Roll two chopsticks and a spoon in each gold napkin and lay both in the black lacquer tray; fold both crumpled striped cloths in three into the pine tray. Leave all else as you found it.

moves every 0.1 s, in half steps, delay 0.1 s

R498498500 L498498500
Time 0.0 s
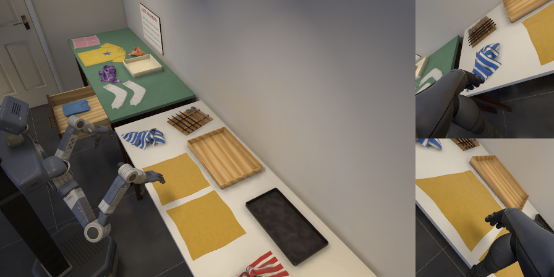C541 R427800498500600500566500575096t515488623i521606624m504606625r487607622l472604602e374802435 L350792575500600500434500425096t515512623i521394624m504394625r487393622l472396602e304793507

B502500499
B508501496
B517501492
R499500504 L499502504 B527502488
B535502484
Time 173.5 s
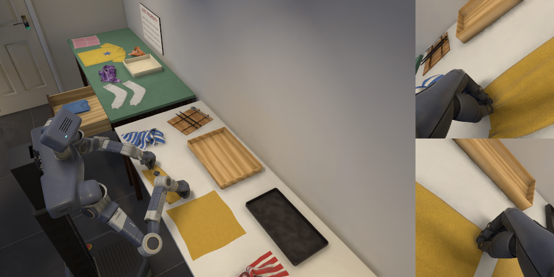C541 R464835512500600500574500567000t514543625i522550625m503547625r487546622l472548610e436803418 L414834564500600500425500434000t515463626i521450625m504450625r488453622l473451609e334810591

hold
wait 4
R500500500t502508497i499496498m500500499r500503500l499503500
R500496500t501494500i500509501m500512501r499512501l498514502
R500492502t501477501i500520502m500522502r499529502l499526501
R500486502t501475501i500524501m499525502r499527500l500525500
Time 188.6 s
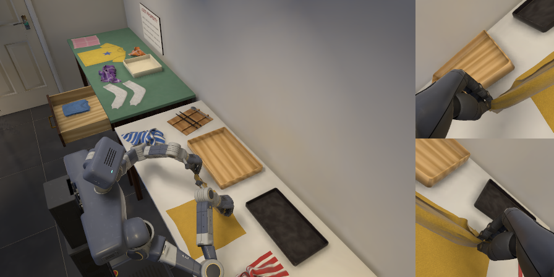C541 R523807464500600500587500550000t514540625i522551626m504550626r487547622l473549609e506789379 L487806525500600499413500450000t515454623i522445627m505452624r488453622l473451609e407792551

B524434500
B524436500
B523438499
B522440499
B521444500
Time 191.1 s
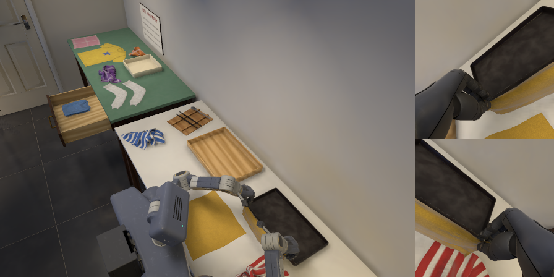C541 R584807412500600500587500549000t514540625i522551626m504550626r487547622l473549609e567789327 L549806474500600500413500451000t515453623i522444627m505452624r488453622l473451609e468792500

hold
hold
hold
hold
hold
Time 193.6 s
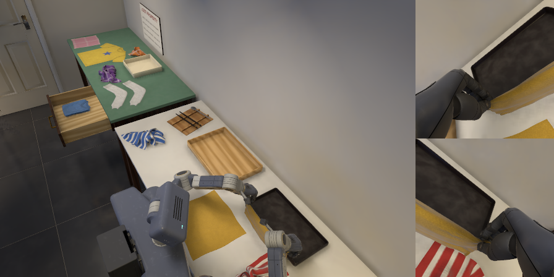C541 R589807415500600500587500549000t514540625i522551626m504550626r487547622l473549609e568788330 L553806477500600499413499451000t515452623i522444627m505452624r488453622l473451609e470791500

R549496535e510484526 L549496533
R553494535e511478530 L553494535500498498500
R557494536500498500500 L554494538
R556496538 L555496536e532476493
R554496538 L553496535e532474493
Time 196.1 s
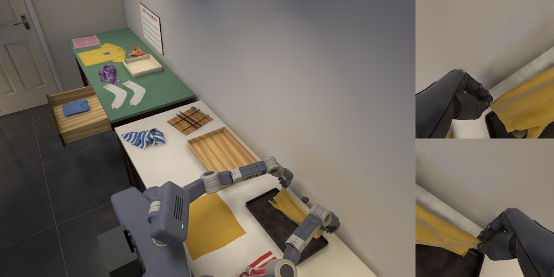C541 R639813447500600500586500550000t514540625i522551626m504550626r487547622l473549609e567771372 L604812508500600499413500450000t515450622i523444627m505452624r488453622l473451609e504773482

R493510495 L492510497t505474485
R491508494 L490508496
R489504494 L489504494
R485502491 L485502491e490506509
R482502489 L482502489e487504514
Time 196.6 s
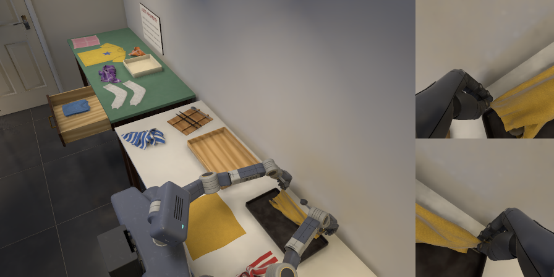C541 R638816446500600500586500550000t514540625i522551626m504550626r487547622l473549609e568774370 L602814507500600499413500450000t515450622i523444627m505452624r488453622l473451609e502776483

R480502488 L480502488e485508514
R480502486 L480502488
R480502488 L480502488
R480504488 L480504488
R480506488 L480508488
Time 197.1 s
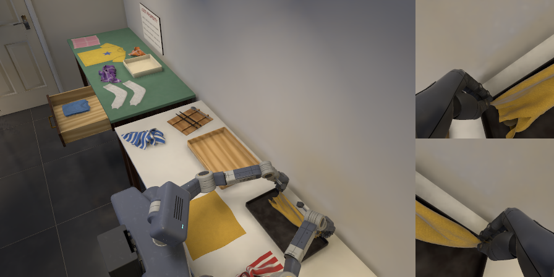C541 R634817443500600500586500550000t514540625i522551626m504550626r487547622l473549609e569778363 L598815505501600500413500450000t515450622i523444627m505452624r488453622l473451609e497779488

R480508486 L480508488
R480512486e501510480 L480510488
R478514486 L478514488
R478514486 L478516486
R478516488 L478516488
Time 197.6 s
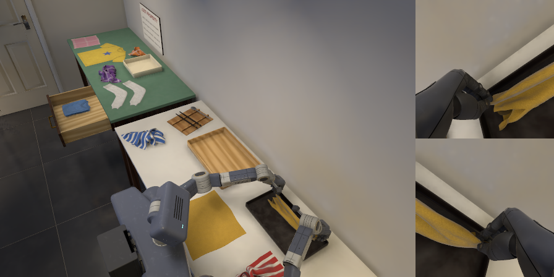C541 R629820440500600500586500550000t514540625i522551626m504550626r487547622l473549609e570781357 L593818502501600500413500450000t515450622i523444627m505452624r488453622l473451609e492783490

R480514488 L480514488
R481512491 L483514491
R489508492 L487508492
R493506495 L491504494
R494502497 L494502497
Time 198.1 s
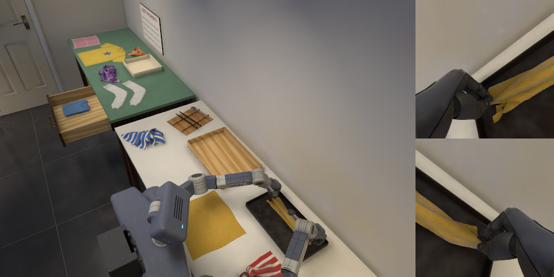C541 R624824438500600500586500550000t514540625i522551626m504550626r487547622l473549609e569785353 L588822499501600500413500450000t515450622i523444627m505452624r488453622l473451609e488788492

hold
hold
hold
L498498500
hold
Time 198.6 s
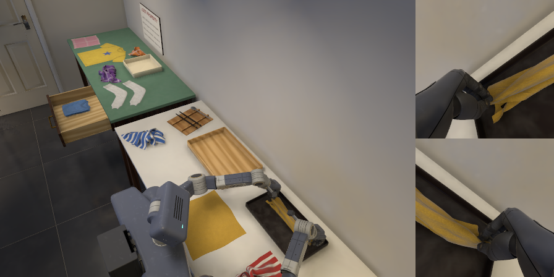C541 R624824437500600500586500550000t514540625i522551626m504550626r487547622l473549609e569786352 L588823499500600499413500450000t515450622i523444627m505452624r488453622l473451609e487788492

hold
hold
hold
hold
hold
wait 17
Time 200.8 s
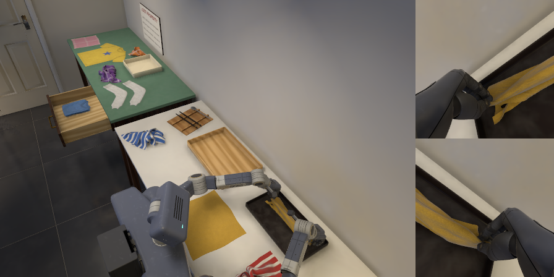C541 R624824437500600500586500550000t514540625i522551626m504550626r487547622l473549609e569786352 L588823499500600499413500450000t515449622i523443627m505452624r488453622l473451609e487788492

hold
hold
hold
hold
hold
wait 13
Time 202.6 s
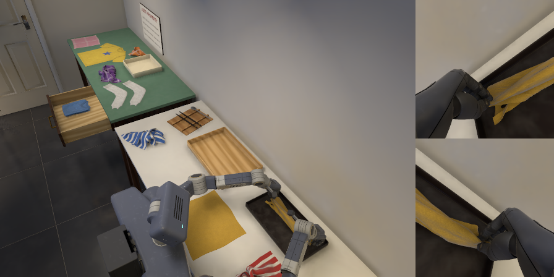C541 R624824437500600500586500550000t514540625i522551626m504550626r487547622l473549609e569786352 L588823499500600499413500450000t516448621i523443627m505454623r488453622l473451609e487788492

hold
hold
hold
hold
hold
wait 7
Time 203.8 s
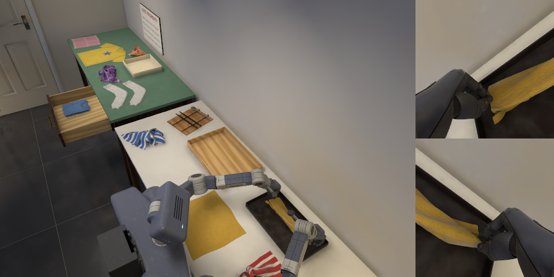C541 R624824437500600500586500550000t514540625i522551626m504550626r487547622l473549609e569786352 L588823499500600499413500450000t516447621i523444627m505455622r488453622l473451609e487788492

hold
Lt502487493i497519492m499501500r500496500l500496500
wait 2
Lt502491496i497516494m500501500
Lt501498498i498512496m500499501
Lt500504500i499508498m500497502
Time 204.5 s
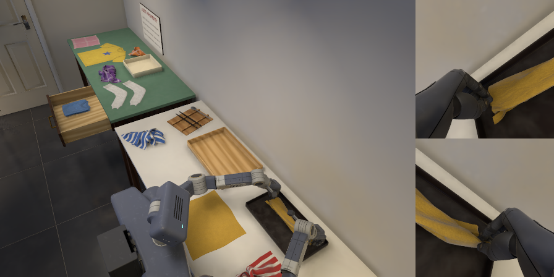C541 R624824437500600500586500550000t514540625i522551626m504550626r487547622l473549609e569786352 L588823499500600499413500450000t515447621i522444627m504455623r488449622l473447609e487788492

Lt499509501i500505498m500496502
Lt499507501i499505498
Lt498505501
Lt498506502i500503500m499494503r500499500l499499501
L498496500502502500500t497519505i502489503m498481506r499488502l498490503
L496492501502504498500t497542505i502469502m498461506r499467503l497467501
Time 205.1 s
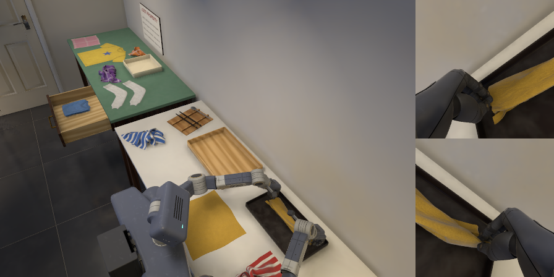C541 R624824437500600500586500550000t514540625i522551626m504550626r487547622l473549609e569786352 L588823499500600499413500450000t516451620i523445627m504455623r488449622l472447609e487788492

L493488503503510496500t498548502i502458499m499453502r500457500l499463498
L493484507503514494500t500538498i498469498m501468498l501472495
L493482507503516494500i497481497m501483497l502486496
L491484507503516494500t501508499i497491498m501493498r500493498l502491496
L491486507501518492500
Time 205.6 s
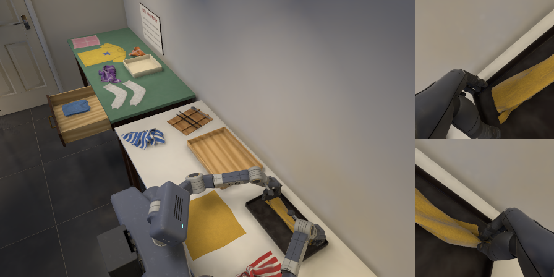C541 R624824437500600500586500550000t514540625i522551626m504550626r487547622l473549609e569786352 L587820501504600502409504459086t513505624i523404627m503404627r487404623l471406608e484789494

L492490509501518492500
L490494509503518492500
L490496509504520490500i500500499
L488496508502524488500t501499501e472510509
L486496510502526486500
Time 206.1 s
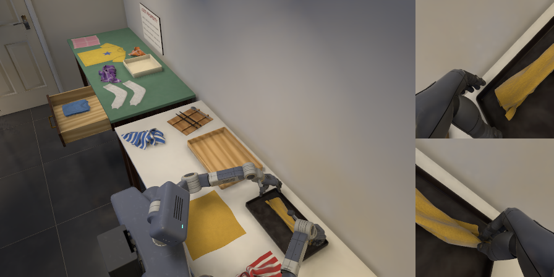C541 R624824437500600500586500550000t514540625i522551626m504550626r487547622l473549609e569786352 L585818503511599503404512475091t514507624i522401626m504401626r487400622l472402606e479791496

L486498512501528484500i500496499
L486498510501530484500t500499500i500495498
L484498511501530484500i500496498
L484498511499532484500i500499499
L484498513499532484500i500497498
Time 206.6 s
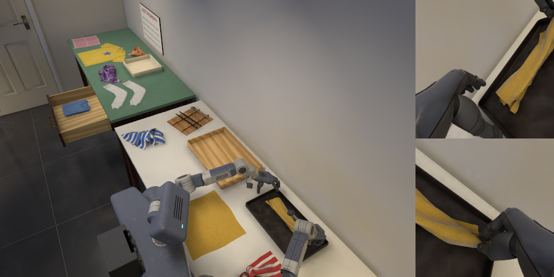C541 R624824437500600500586500550000t514540625i522551626m504550626r487547622l473549609e569786352 L583817506526597499403526502089t515506624i521402627m504401626r487400622l472402606e470796497

L486498512499532484500
L486500512497530483500i500495498
L488500510497528483500
L488498508496526485500
L488498508496524487500
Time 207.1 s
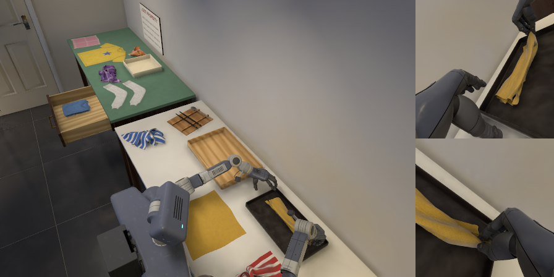C541 R624824437500600500586500550000t514540625i522551626m504550626r487547622l473549609e569786352 L579817509539591487413541527088t515506624i521404627m504401626r487400622l472402606e469800495

L490498509497520491500
L493498505497516493500
L494498501497510493500
L496498499499506496500
hold
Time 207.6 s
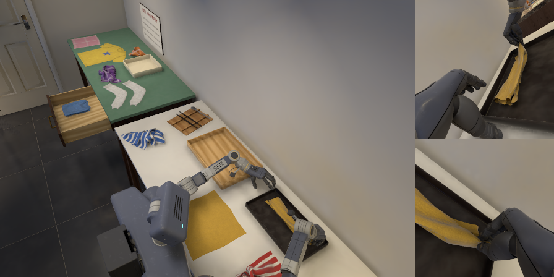C541 R624824437500600500586500550000t514540625i522551626m504550626r487547622l473549609e569786352 L578817511544587477423550539088t515506624i521404627m504401626r487400622l472402606e473798495

hold
Lt500499500r500501500l500501501
L498498498500498500500t500490500i500501498m500508499r500509500l500508503
L501498494502494502500t500487500i500504498m500511499r500512500l500510504
L502500490503490505500t500488500i500506499m500512500r500512500
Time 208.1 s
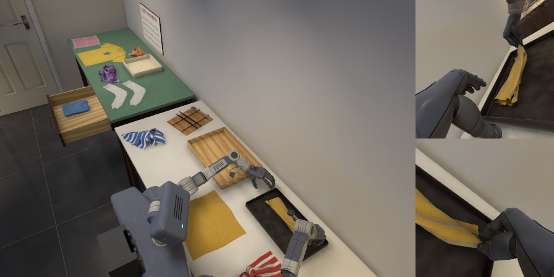C541 R624824437500600500586500550000t514540625i522551626m504550626r487547622l473549609e569786352 L578817511544587477423550540080t515500625i521405627m504405625r487406622l472407608e473798495

L504500487503488507500t500489500i500509499m500512500r500512500l500512501e487504502
L505500485503484509500t500489500i500512500m500512500r500512500l500511500
L507500481504480511500t500489500i500511500m500512500r500512500l500509499
L510502477504476511500t500490500i500512500m500511500r500510500l500508499
L512502476504472513500t500492500i500512500m500505500r500505500l500504500
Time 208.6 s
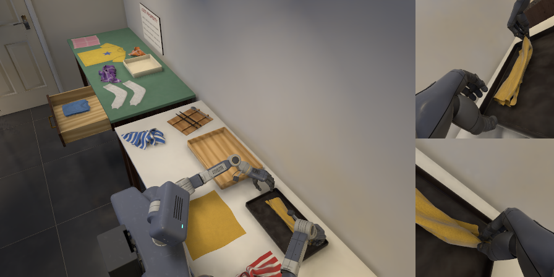C541 R624824437500600500586500550000t514540625i522551626m504550626r487547622l473549609e569786352 L580817508540591486414542529045t515482624i521420626m504425625r487425622l472423609e469800495

L513502474504470515500t500498500i500505500m500504500r500503500l500504500
L513500474504470515500i500502500m501500500
L513500474502470514500t500492498i500504499m500504499
L513502472499468516500t500498500i500503500m500501500r500501500
L515502472499468516500t501489498i500506499m500503500e528474505
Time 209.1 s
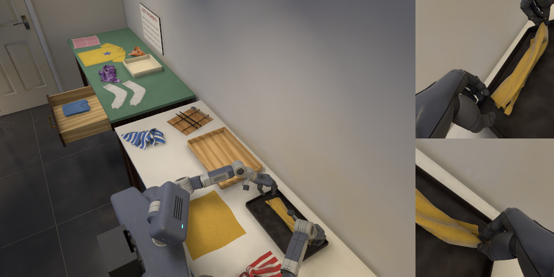C541 R624824437500600500586500550000t514540625i522551626m504550626r487547622l473549609e569786352 L583819502529596499404529504029t515474624i521430625m504431625r487430622l472428609e469799496

L515504474499468516500t500502500i500499500m500499500
L514504476499468516500i500499500
L514504476497470516500t499505501m500499500
L512502480496472513500
L509504481496474511500
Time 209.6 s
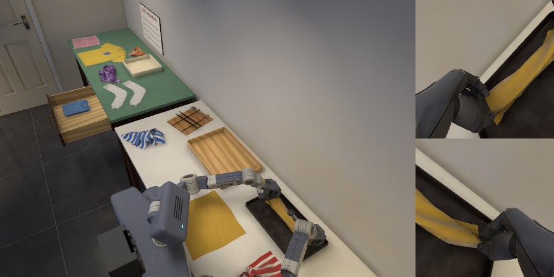C541 R624824437500600500586500550000t514540625i522551626m504550626r487547622l473549609e569786352 L587820496513599503404514476029t515475624i521431625m504430625r487430622l472428609e478793495

L509504483496476510500
L509506485496480510500
L506506489497484508500
L504506490499488506500
L501506492499490506500
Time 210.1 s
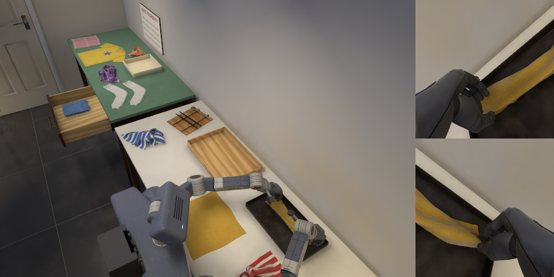C541 R624824437500600500586500550000t514540625i522551626m504550626r487547622l473549609e569786352 L589822492505600502410505457030t515475624i521431625m504430625r487430622l472428609e486790492

L501508494497492504500
L501512496498494502500
L501514496500494502500
L501514496500496502500
L499512496500496502500
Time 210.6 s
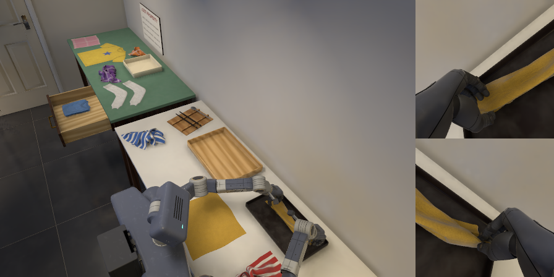C541 R624824437500600500586500550000t514540625i522551626m504550626r487547622l473549609e569786352 L590825491501600501413501451030t515475624i521431625m504430625r487430622l472428609e489790490

L498508498
L498504498500498502500
L498502500
hold
hold
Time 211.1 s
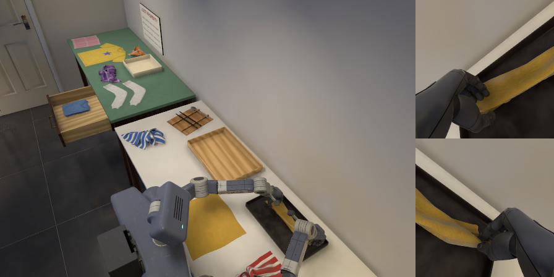C541 R624824437500600500586500550000t514540625i522551626m504550626r487547622l473549609e569786352 L590827490500600500414500450030t515475624i521431625m504430625r487430622l472428609e490791489

hold
L496498497501500494500t500497500i500501500r500501500l500502500
L496500497504500490500t501488497i500505499m500502499e487506506
L494502497508500487500t501495499i500502500m500501500r500501500l500501500
L492502497511500482500t501488497i500506499m500504500
L491504494512500478500t500502501i500499501m500499501
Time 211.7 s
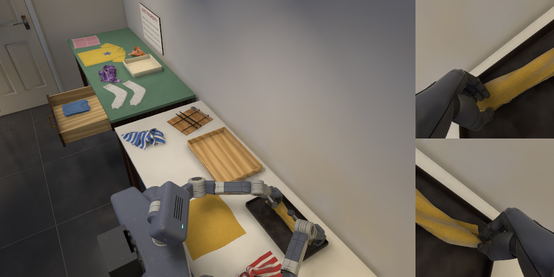C541 R624824437500600500586500550000t514540625i522551626m504550626r487547622l473549609e569786352 L589828490507600504414509450020t516468623i521434625m504432625r487431622l472430609e487792490

L491506494514500478500t499507502i500498501m500500501
L493504495514500478500
L494504497512500480500
L496504499509500483500
L496504497509500483500
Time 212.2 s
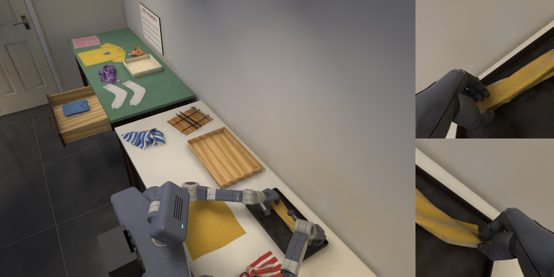C541 R624824437500600500586500550000t514540625i522551626m504550626r487547622l473549609e569786352 L589829490527595516418531452026t515473624i521433626m504432626r487431622l472430609e478801490

L496504497509500483500e483520495
L496506497509500485500
L498506500508500487500
L498506498508500487500
L498502498506500491500
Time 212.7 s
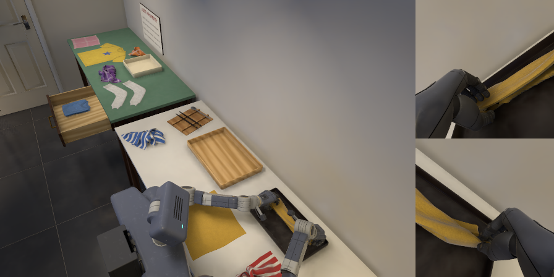C541 R624824437500600500586500550000t514540625i522551626m504550626r487547622l473549609e569786352 L589830490540589523423546455026t515473624i521433626m504432626r487431622l472430609e473807488

L498500500503500494500
L498500500
hold
hold
Lt500495500i500506500m500506500r500505500l500505500
hold
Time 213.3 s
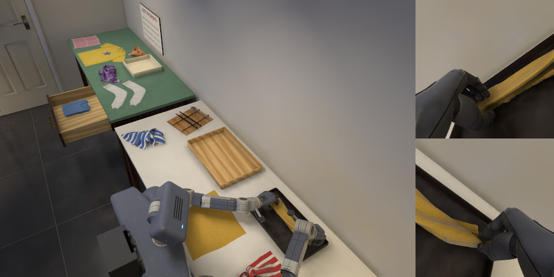C541 R624824437500600500586500550000t514540625i522551626m504550626r487547622l473549609e569786352 L589831490543587525425550456026t515473624i521433626m504432626r487432622l472430609e471810487

Lt500495500i500506500m500506500r500505500l500505500
Lt500495500i500506500m500506500r500505500l500505500
Lt500496500i500506500m500506500r500505500l500505500
Lt500496500i500507500m500506500r500505500l500505500
Lt500495500i500507500m500506500r500505500l501505500
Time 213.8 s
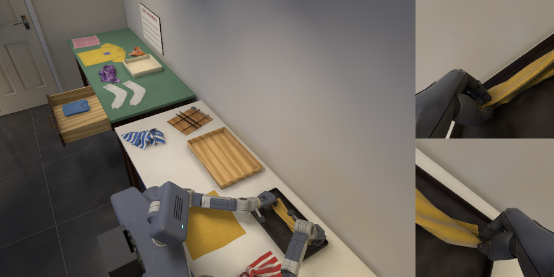C541 R624824437500600500586500550000t514540625i522551626m504550626r487547622l473549609e569786352 L589831490543587525425550456008t515466624i521443626m504443626r487440622l472439609e471810487

Lt500495500i500507499m500506499r500505500l501505500
Lt500495500i500508498m500506499r500505500l500505500
Lt500494499m500506499r500505500l500505500
Lt500492500m500505500r500505500l500505500
Lt501494499i499503499m500501499r500506500l500506500
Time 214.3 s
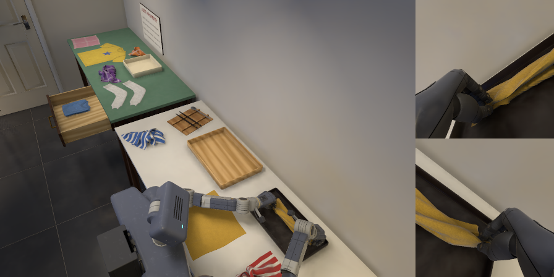C541 R624824437500600500586500550000t514540625i522551626m504550626r487547622l473549609e569786352 L589831490543587525425550456000t515463625i521449626m504450626r487448622l472446609e471810487

Lt501489497i499506498m501503499
Lt502484494i499509496m501505497
Lt502483494i499510496
hold
hold
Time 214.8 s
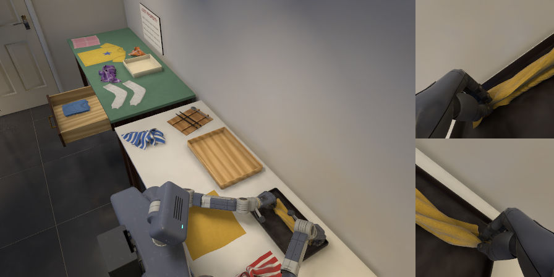C541 R624824437500600500586500550000t514540625i522551626m504550626r487547622l473549609e569786352 L589831490543587525425550456000t514462626i521449626m504450626r487453622l472451609e471810487

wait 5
L498496500t502479492i498513495m500506497
L496492499t503478492m500507497
L496488497
L496486497t503477491i500513495
L494486497
L494484497
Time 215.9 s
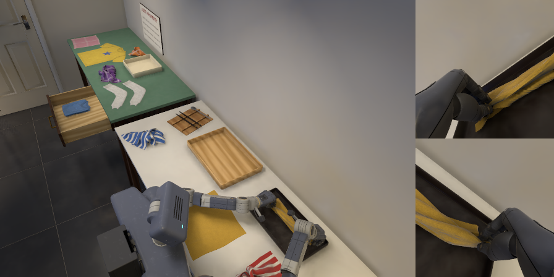C541 R624824437500600500586500550000t514540625i522551626m504550626r487547622l473549609e569786352 L589828490543587525425550456000t514462626i521450626m503451626r487453622l472451609e471810487

L494484497
L494484497
L492486497
L491488494
L491488494e499494506
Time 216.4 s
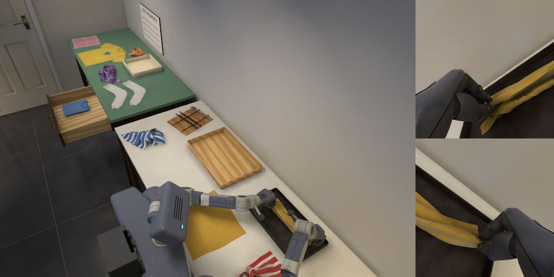C541 R624824437500600500586500550000t514540625i522551626m504550626r487547622l473549609e569786352 L587825489543587525425550456000t514462625i522450626m503451626r487453622l472451609e471809488

L491488494e499494506
L489488494e497496504
L489488494
L489490494
L491492494
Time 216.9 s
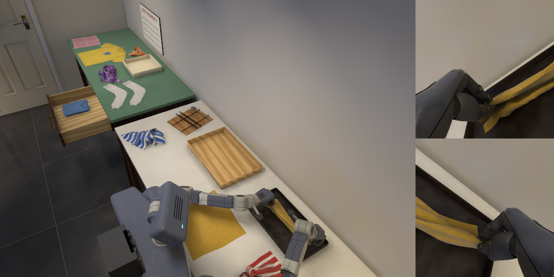C541 R624824437500600500586500550000t514540625i522551626m504550626r487547622l473549609e569786352 L585822488543587525425550456000t514462625i522450626m503451626r487453622l472451609e470808489

L492494497
L494494497
L496496497
hold
hold
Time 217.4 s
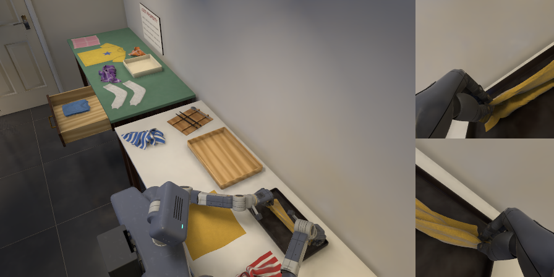C541 R624824437500600500586500550000t514540625i522551626m504550626r487547622l473549609e569786352 L584821487543587525425550456000t514462625i522450626m503451626r487453622l472451609e469808489

L498496500
L498494500
L498490500
L498488498
L498486498
L498484500
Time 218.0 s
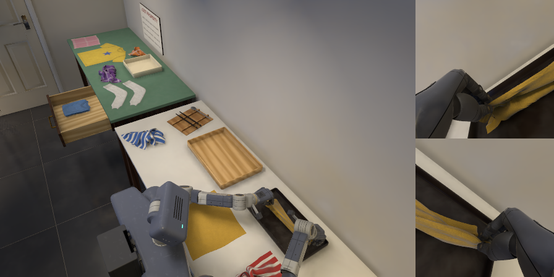C541 R624824437500600500586500550000t514540625i522551626m504550626r487547622l473549609e569786352 L584819487543587525425550456000t514462625i522450626m503451626r487453622l472451609e470808490

L498484500
L498486498
L498490500
L498492500
hold
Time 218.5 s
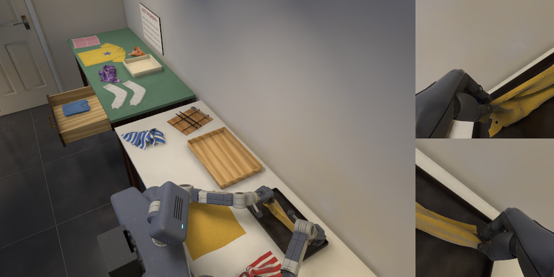C541 R624824437500600500586500550000t514540625i522551626m504550626r487547622l473549609e569786352 L584816487543587525425550456000t514462625i522450626m503451626r487453622l472451609e470806490

hold
hold
hold
L500496500
L504492503
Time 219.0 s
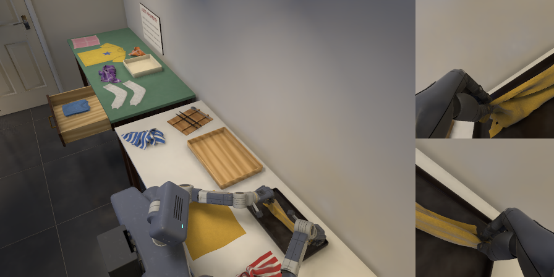C541 R624824437500600500586500550000t514540625i522551626m504550626r487547622l473549609e569786352 L584816487543587525425550456000t514462625i522450626m503451626r487453622l472451609e471806490

L507488505
L511486508
L513486508
L513484506e513482506
L513486508e513482506
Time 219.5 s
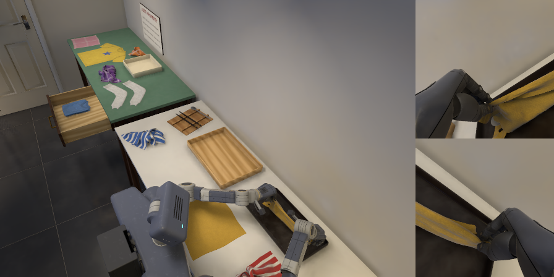C541 R624824437500600500586500550000t514540625i522551626m504550626r487547622l473549609e569786352 L587813489543587525425550456000t514462625i522450626m503451626r487453622l472451609e473804491

L515488509e513486504
L514488511
L515488509
L513490508
L507492505
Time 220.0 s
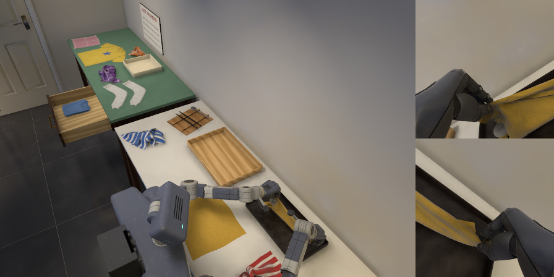C541 R624824438500600500586500550000t514540625i522551626m504550626r487547622l473549609e569786352 L592810491543587525425550456000t514462625i522450626m503451626r487453622l472451609e477800492

hold
hold
L498498500
hold
hold
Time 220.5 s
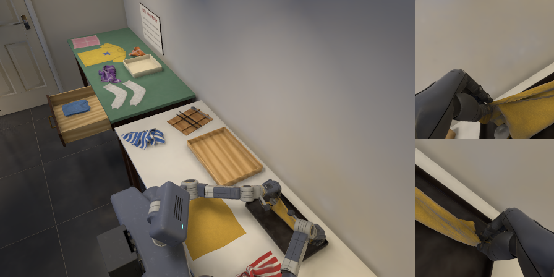C541 R624824437500600500586500550000t514540625i522551626m504550626r487547622l473549609e569786352 L593810492543587525425550456000t514462625i522450626m503451626r487453622l472451609e478799492

hold
L494498497
L492500497
L489502494
L485504493500500502500
L481506491
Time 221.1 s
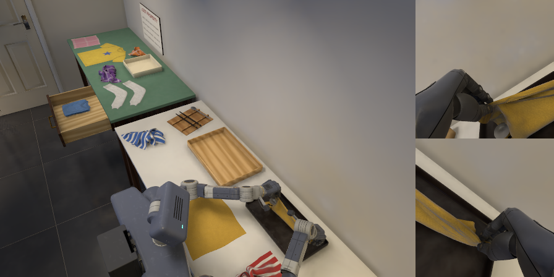C541 R624824437500600500586500550000t514540625i522551626m504550626r487547622l473549609e569786352 L591810491543587525425550456000t514462625i522450626m503451626r487453622l472451609e477800492

L480508488498500502500
L480508488498500502500
L482508489499500504500
L483508491499500506500
L483508491497500506500e495496503
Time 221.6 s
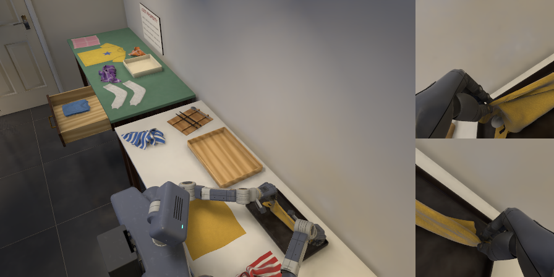C541 R624824437500600500586500550000t514540625i522551626m504550626r487547622l473549609e569786352 L587812489541588524424547456000t514462625i522450626m503451626r487453622l472451609e474802492

L483510491495500507500e497496504
L483512491495500507500e500498502
L485512491494500509500
L487512492494500509500
L489514492494500509500
